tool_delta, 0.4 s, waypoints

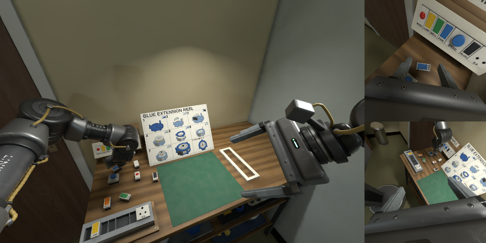R 130 229 222, -69 66 31, 3 -40 92, 110. L -348 533 531, -52 71 48, 68 1 73, 67. Base. Camera 613, 0 49 87, 100 0 0

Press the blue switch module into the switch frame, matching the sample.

R500500500 L491501521505500496500 B500500500
